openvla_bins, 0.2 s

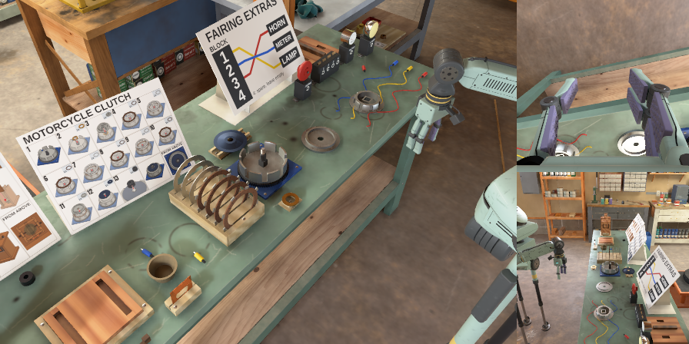R 476 -91 1283, 2 70 72, -82 42 -39, 66. Base. Camera 1837, -1 -70 -72

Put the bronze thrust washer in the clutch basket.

87 136 127 127 123 122 139 128 128 128
